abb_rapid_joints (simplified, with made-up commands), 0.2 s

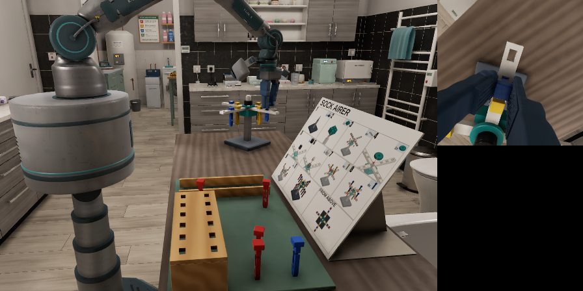R joints 7 54 74 0 52 -112, 696 -81 193, -2 0 -100, -97 -25 2, 18. Torso joints 337. Base. Camera -20 -1060 413, 43 85 -31, 89 -46 -1
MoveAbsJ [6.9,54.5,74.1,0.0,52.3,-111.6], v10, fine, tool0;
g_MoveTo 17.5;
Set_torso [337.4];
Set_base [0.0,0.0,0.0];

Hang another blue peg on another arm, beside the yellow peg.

MoveAbsJ [7.0,55.2,74.3,0.0,51.2,-111.6], v50, fine, tool0;
g_MoveTo 0.0;
